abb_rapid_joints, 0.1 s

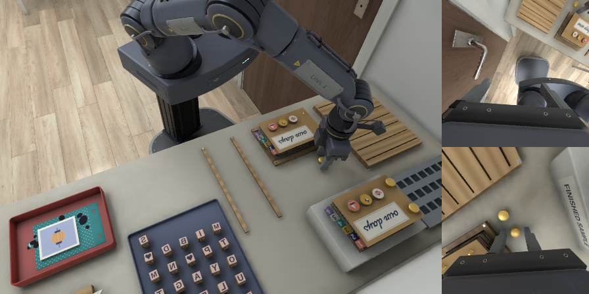R joints -9 65 8 71 -34 54 -8, 572 -59 16, 0 0 -100, 68 -73 0, 38. L joints 3 -17 10 109 -17 90 7, 273 270 355, 0 0 -100, 0 -100 0, 110. Torso joints 501. Base. Camera 677 -570 668, -41 42 -81, 71 70 1
T_ROB_R: MoveAbsJ [-8.9,65.2,8.1,70.5,-33.9,54.4,-7.8], vmax, fine, tool0;
T_ROB_R: g_MoveTo 37.7;
T_ROB_L: MoveAbsJ [3.3,-17.0,10.4,108.9,-16.8,90.2,6.9], vmax, fine, tool0;
T_ROB_L: g_MoveTo 110.0;
Set_torso [501.3];
Set_base [0.0,0.0,0.0];

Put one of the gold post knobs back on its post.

T_ROB_R: g_MoveTo 14.7;
Set_base [-0.2,0.0,0.0];
